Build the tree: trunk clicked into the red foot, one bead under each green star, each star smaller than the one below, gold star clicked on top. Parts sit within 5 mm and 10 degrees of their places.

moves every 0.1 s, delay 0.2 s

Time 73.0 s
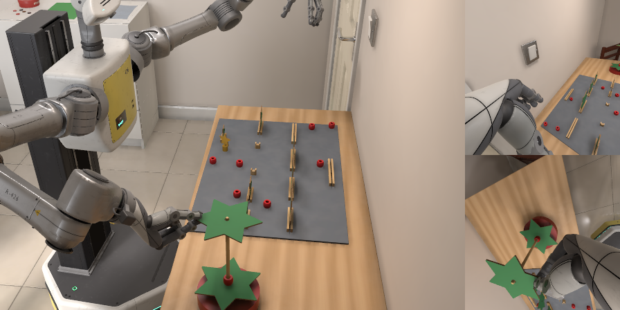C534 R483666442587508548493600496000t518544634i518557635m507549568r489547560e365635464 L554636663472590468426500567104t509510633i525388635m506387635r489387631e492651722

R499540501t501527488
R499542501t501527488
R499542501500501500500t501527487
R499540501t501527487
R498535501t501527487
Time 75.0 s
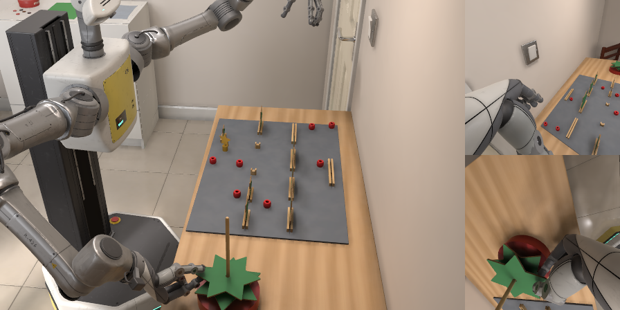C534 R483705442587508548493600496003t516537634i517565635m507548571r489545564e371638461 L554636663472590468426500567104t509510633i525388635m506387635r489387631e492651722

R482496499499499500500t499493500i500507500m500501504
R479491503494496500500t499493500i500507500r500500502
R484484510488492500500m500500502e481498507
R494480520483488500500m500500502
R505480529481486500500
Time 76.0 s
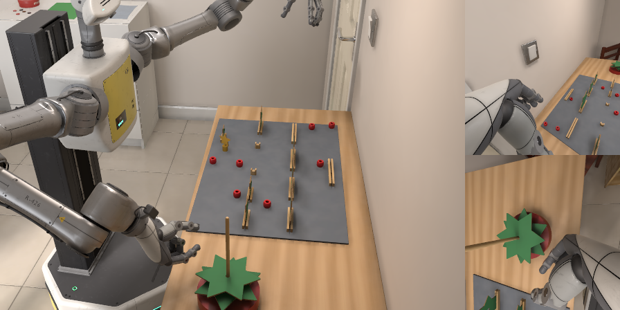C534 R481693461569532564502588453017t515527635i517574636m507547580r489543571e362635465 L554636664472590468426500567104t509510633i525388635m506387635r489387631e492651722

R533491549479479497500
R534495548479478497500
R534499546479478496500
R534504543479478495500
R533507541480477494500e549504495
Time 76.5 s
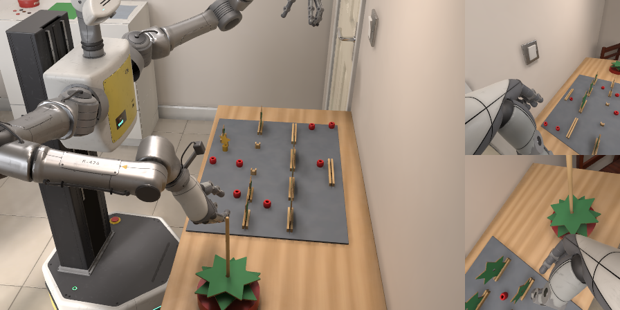C534 R497690488545557569530563429017t515527635i517574636m507547580r489543571e378636460 L555636664472591468426500567104t509510633i525388635m506387635r489387631e492651722

R530511536481478494500e547503498
R528515531481479493500e543504500
R525519525481479491500
R521521521482479490500
R516522516484481490500
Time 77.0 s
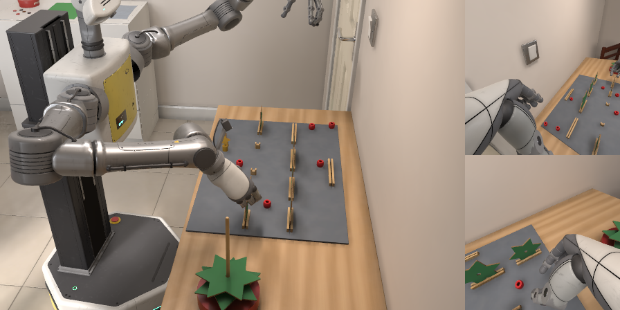C534 R513698507526577559566530432017t515527635i517574636m507547580r489543571e402638459 L555636664472590468426501567104t509510633i525388635m506387635r489387631e492651722

R513522511486484490500
R508519508489488492500
R504514506493493495500
R501507503497497498500
R499503501
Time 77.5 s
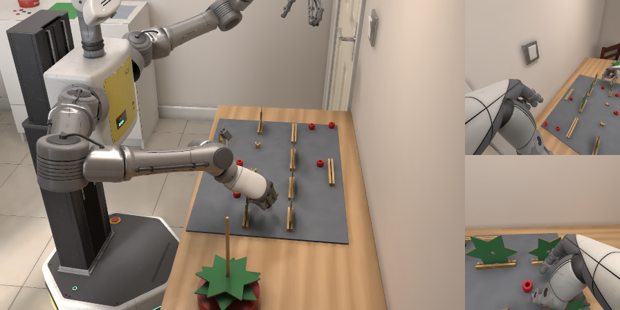C534 R521709514523586545587502451017t515527635i517574636m507547580r489543571e415642460 L555636664472590468426501567104t509510633i525388635m506387635r489387631e492651722

hold
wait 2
R499499500
R499499499
hold
R499500499
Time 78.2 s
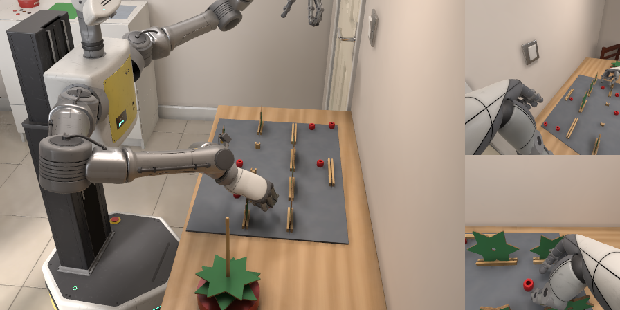C534 R521710514523587544588500453017t515527635i517574636m507547580r489543571e416643460 L555636664472590468426501567104t509510633i525388635m506387635r489387631e492651722

hold
hold
hold
R501504505
R504509510
R505512512
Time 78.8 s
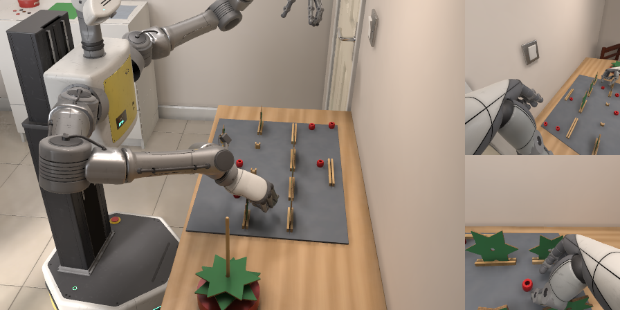C534 R521711514524587544588500453017t515527635i517574636m507547580r489543571e415643460 L555636664472590468426501567104t509510633i525388635m506387635r489387631e492651722

R505511511
R503508508
R501504505t501503500i500498500
R500501502t501507500i500495500
R500500501i500491500
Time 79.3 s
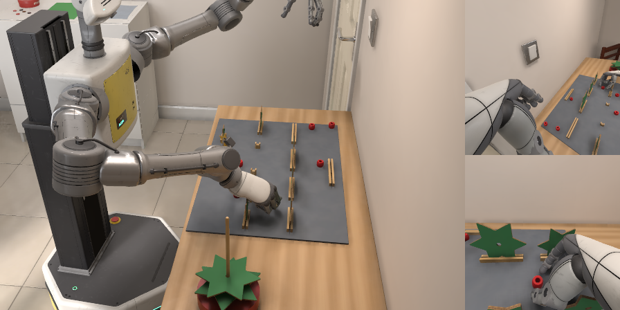C534 R524716519523587544588500453017t515527635i517574636m507547580r489543571e422646461 L555636664472590468426500567104t509510633i525388635m506387635r489387631e492651722

Rt501506500i500495500
Rt501505500i500497500
Rt501505498i501496498
Rt500508497i501491497m500500497r500500497
R499500500t500508497i501490497
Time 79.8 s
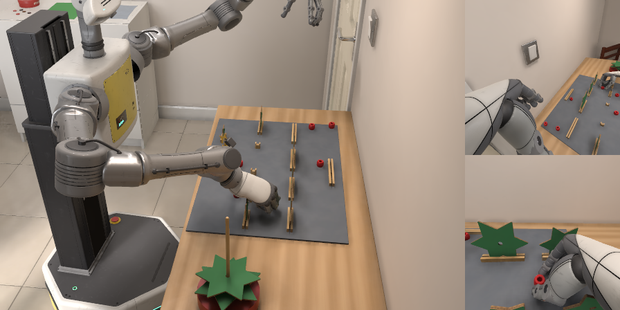C534 R524717520523587544588500453008t516534635i517568636m507547580r489543571e423647461 L555636664472590468426501567104t509510633i525388635m506387635r489387631e492651722

Rt500509498m500500496r500500497
R499498500t500509498m500500497r500500497
R499491499t500509498m500500497r500500497
R499482496499502501500t500509498m500500497r500500497
R498473488498505503500t500509498m500500497r500501497e496485502
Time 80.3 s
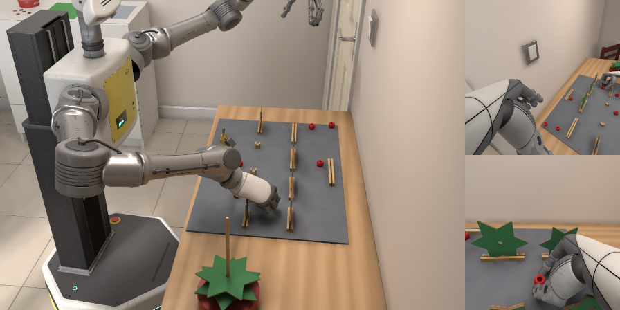C534 R524717520523587544588500453007t516534634i517567635m507547576r489543567e422647461 L555636664472590468426501567104t509510633i525388635m506387635r489387631e492651722

R498465481498508505500t500509498m500500497r500501497
R496460473498511506500t500509498m500500497r500501497
R494458466497512506500t500509498m500500497
R491457462497512505500t500509497m500500497r500501498
R489457459497512504500t500509497m499501498
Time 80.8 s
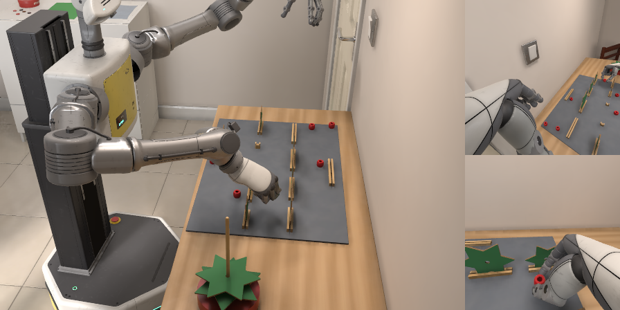C534 R524702511523589539582504442007t516534635i517567635m507547571r489545562e418639461 L555636664472590468426501567104t509510633i525388635m506387635r489387631e492651722

R487459457497512502500t500509497r500502499
R485460457497511501500t500509498m500501499
R483462456498511501500t500509498
R482464454498512500500t500509498
R481466453498512498500t500509498
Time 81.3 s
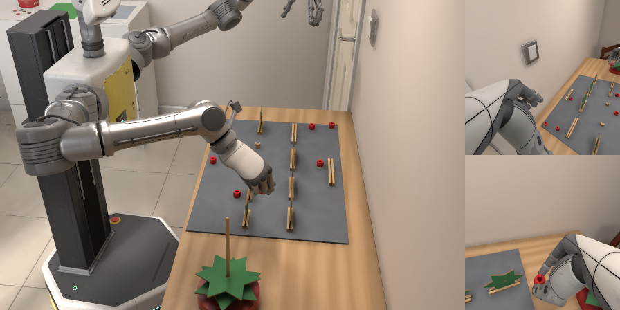C534 R518680488525592529567505426007t516534634i517567635m507548568r489547560e406633461 L555636664472590468426501567104t509510633i525388635m506387635r489387631e492651722

R479467453499512497500t500509498
R477469453499512497500t500509498
R476472453500512496500t500509498
R476477455500512494500t500509497
R476482459500512494500t500509497
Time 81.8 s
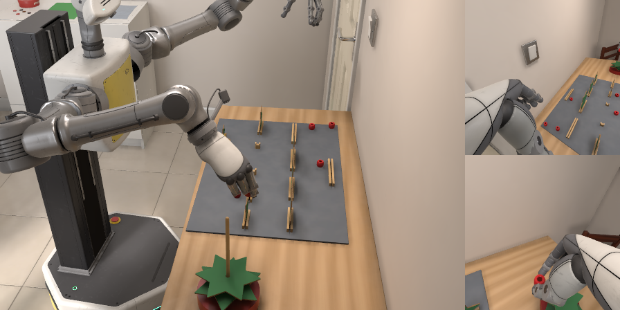C534 R509662463534592521549502413007t516534635i517567635m507548568r489547560e393632460 L554636664472590468426501567104t509510633i525388635m506387635r489387631e492651722

R480489467501510494500t500509497
R485496476501508495500t500509498
R491504487500505497500t500508498
R496509495500502499500t500509498
R498507500t500509498
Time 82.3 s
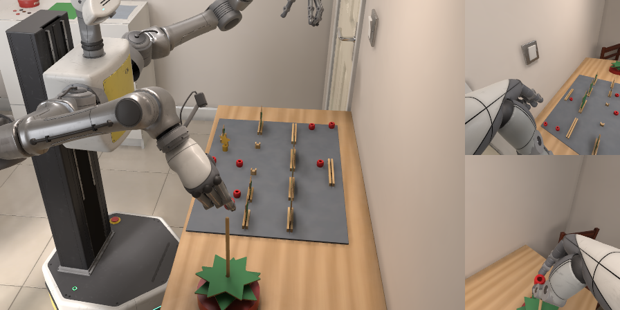C534 R499654442547587516531500405007t516534634i517567635m507548568r489547560e382632461 L554636664472590468426501567104t509510633i525388635m506387635r489387631e492651722

Rt500509498
R499499501t500509498
Rt500509498
Rt500509498
Rt500509497
Rt500509497
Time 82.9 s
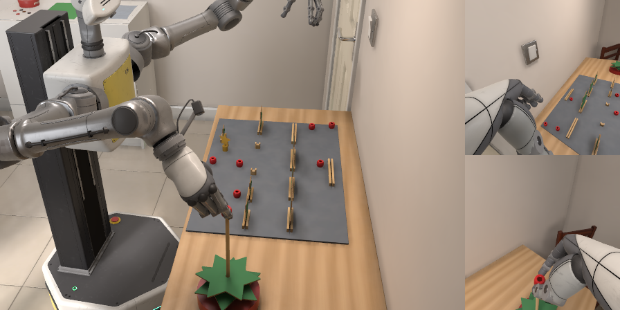C534 R498657440548586515530500404007t516534635i517567635m507548568r489547560e380633461 L554636664472590468426501567104t509510633i525388635m506387635r489387631e492651722

R499498502t500509497
Rt500509498
Rt500508498
Rt499509498
Rt499509498
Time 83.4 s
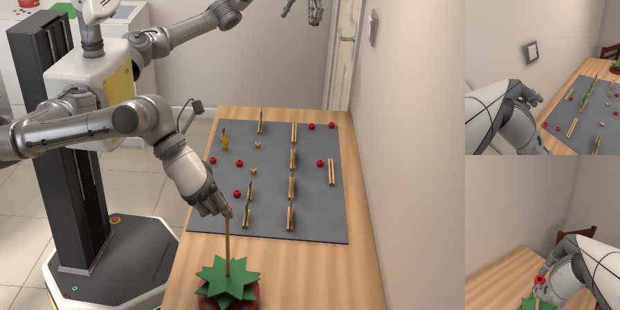C534 R498657441548586515530500405007t516534634i517567635m507548568r489547560e380633461 L554636664472590468426501567104t509510633i525388635m506387635r489387631e492651722

R500500501t499509498
R500501500t499509498
R500503500t499509497
R499506501t499509497
R499507501t499509497
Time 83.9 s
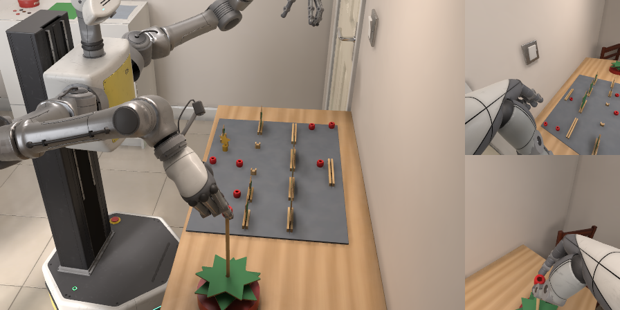C534 R498658440548587515530500405007t516534635i517567635m507548568r489547560e380633461 L555636664472590468426501567104t509510633i525388635m506387635r489387631e492651722

R499507501t499509498
R499510501t499509498
R499517501t499509498
R499527501t499509498
R499536500t499509498
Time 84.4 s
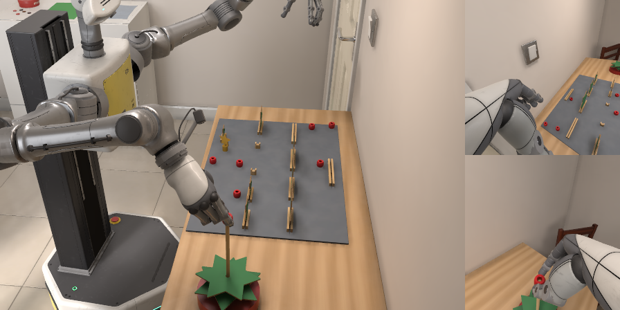C534 R498663441548586515530500405007t516534634i517567635m507548568r489547560e380633461 L554636664472590468426501567104t509510633i525388635m506387635r489387631e492651722

R499541500t499509498
R499541501t499509497
R499541501t499509497
R499538501t499509497
R499532501t499509498
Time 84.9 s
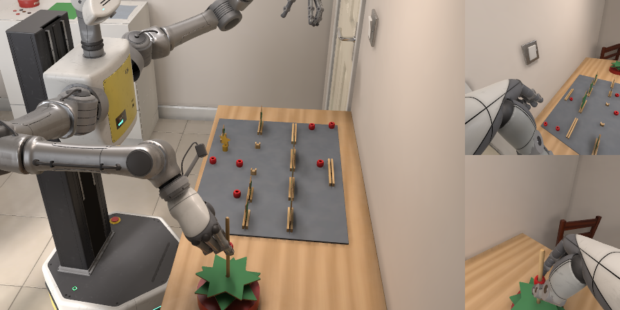C534 R498684441548586515530500405007t516534634i517567635m507548568r489547560e379634461 L554636664472590468426501567104t509510633i525388635m506387635r489387631e492651722

R499524501t499509498
R499518501t499509498
R499513501t499509497
R499508501t500505499i501496499
R499503500t500499500i500499500
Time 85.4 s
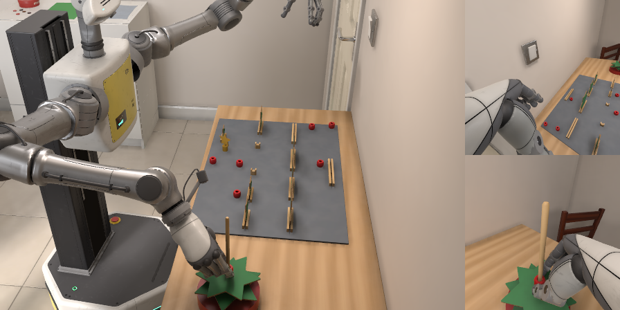C534 R498699441548586515530500405007t516534634i517567635m507548568r489547560e381636460 L554636664472590468426501567104t509510633i525388635m506387635r489387631e492651722

R499501500i500501500
hold
Rt500499500i500501500
Ri500501500
Rt499495500i499504500
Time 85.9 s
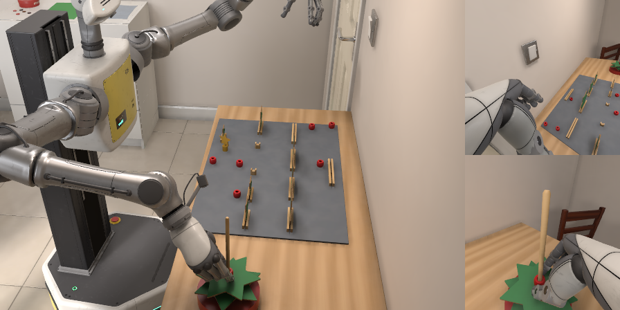C534 R498701441548586515530500405010t516532635i517568636m507548568r489547560e381636460 L554636664472590468426501567104t509510633i525388635m506387635r489387631e492651722

hold
Rt499495500i500503500
hold
R496496500
R491491498
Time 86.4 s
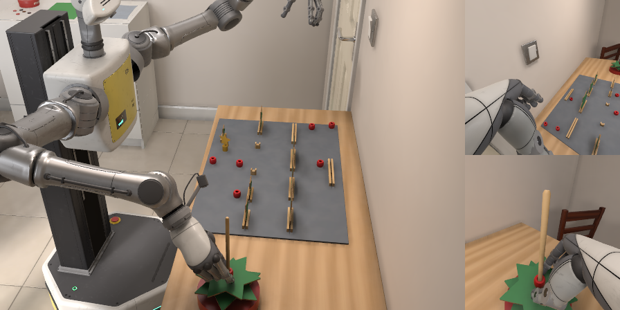C534 R498701441548586515530500405016t515528634i516572635m507548568r489547560e381636460 L554636664472590468426501567104t509510633i525388635m506387635r489387631e492651722

R485485499t501505500i500496500m499499513r500497511
R480480503t501507500i500495500
R480480513501498500500t501507500i500495500
R486483526503493500500t500503499i500497499m500500502
R495487538504489500500t501507498i501493498m500500498r500500499
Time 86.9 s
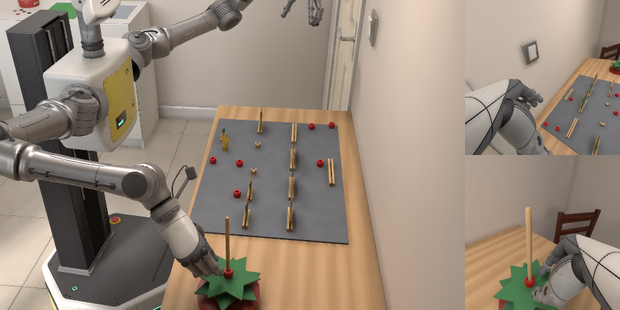C534 R491694441548586515530500405010t515531635i517569636m507547579r489544570e375635461 L554636663472590468426500567104t509510633i525388635m506387635r489387631e492651722

R503491547504486500500t500501500i500499500m500499500r500499500
R510494554504485500500t500504499i500496499m500500499r500500499
R515495558503484499500t500505499i501495499m500500497r500500497
R519496560502483499500t500498501i500503501m500500501r500500501
R522497561501483499500m500500502
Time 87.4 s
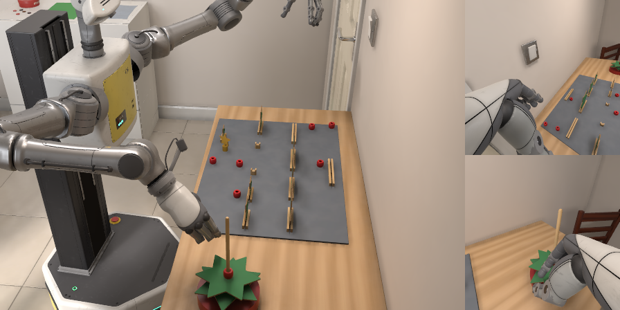C534 R491689465543585530550505413002t516537633i517563634m507547579r489544570e370633463 L554636664472590468426500567104t509510633i525388635m506387635r489387631e492651722

R525498560500484499500t499496501i499505501
R526497560499485499500
R527497559498486499500e548504494
R529497558497487499500e553502497
R530496558496487499500
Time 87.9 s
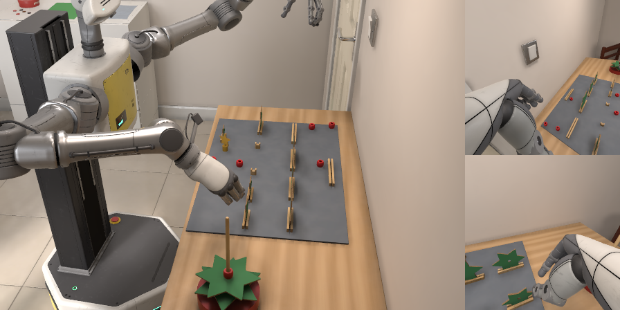C534 R503688497534585541573504432006t516535634i517566635m507547580r489543572e385635459 L555636664472591468426500567104t509510633i525388635m506387635r489387631e492651722

R531497557495487499500
R532497556494487499500
R532497555493487500500
R534495555492487500500e565498522
R534496555491487500500e564497528
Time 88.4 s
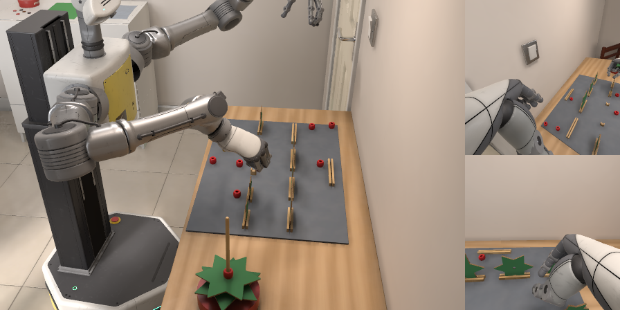C534 R518687525525588540586498449006t516535634i517566635m507547580r489543572e416637461 L555636664472591468426500567104t509510633i525388635m506387635r489387631e492651722

R535496555490488500500e564497535
R536497553488488501500e561495541
R533497548488488502500
R528497539488489502500
R520498528490492502500
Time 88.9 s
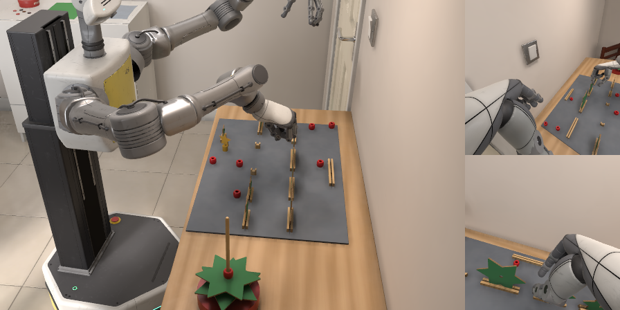C534 R538686557514596526597493475006t516535634i517566635m507547580r489543572e450635479 L555636664472590468426501567104t509510633i525388635m506387635r489387631e492651722

R512500517493495501500
R506501507496497500500
hold
R500499499
R499499499
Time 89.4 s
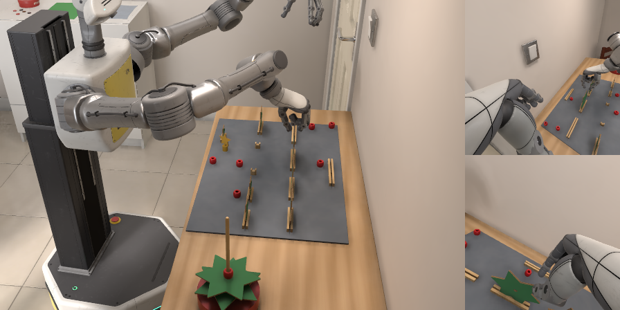C534 R546686569508599514599494487006t516535634i517566635m507547580r489543572e465633494 L555636664472590468426501567104t509510633i525388635m506387635r489387631e492651722

hold
hold
hold
R498499497
hold
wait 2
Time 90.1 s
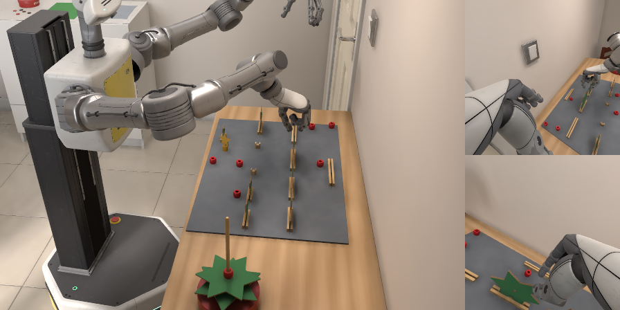C534 R547686568508599514599493487006t516535634i517566635m507547580r489543572e465633494 L555636664472590468426501567104t509510633i525388635m506387635r489387631e492651722

R499507500
R500513501
R500516501
R499515501t500502500i500499500
R499511500t501505500i500496500
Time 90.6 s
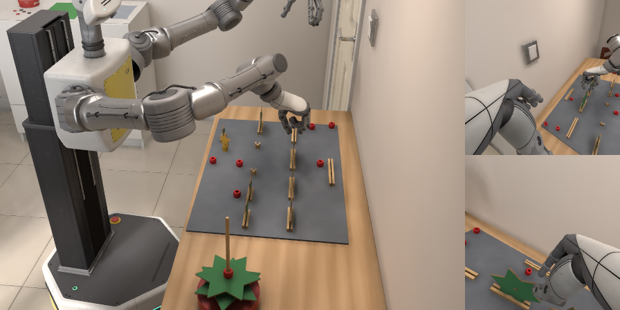C534 R547689568508599514599493487006t516535634i517566635m507547580r489543572e465634494 L555636664472590468426501567104t509510633i525388635m506387635r489387631e492651722

R499506500
R498503500t500504500i500496500
Rt501504500i501496500
R499500499i501496500
Rt501504500i501496500
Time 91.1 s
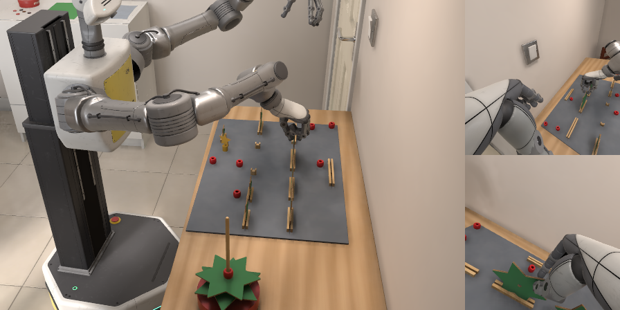C534 R547695569508599514599493487000t517540634i517562635m507547580r489543572e466637494 L555636664472590468426501567104t509510633i525388635m506387635r489387631e492651722

Rt500504500i500495500
Rt500505498i500495498r500500499
Rt501515494i502484493m500500497r500500497
Rt503525488i505476487
R499498500t503526488i505475487m500500496r500500497
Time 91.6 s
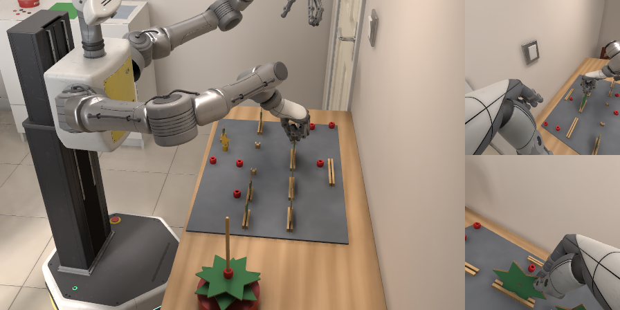C534 R547695569508599514599493487000t517543635i518559636m507547580r489543572e466637494 L555636664472590468426501567104t509510633i525388635m506387635r489387631e492651722

R499491500t502526488i505474487m500500497r500500497
R498484498501501500500t502525489m500500497r500500497
R494482493504504502500t502525489m500500497r500500497
R489482486508508503500t502525489m500500497r500501497
R482481474513514505500t502525488m500500497r500501497
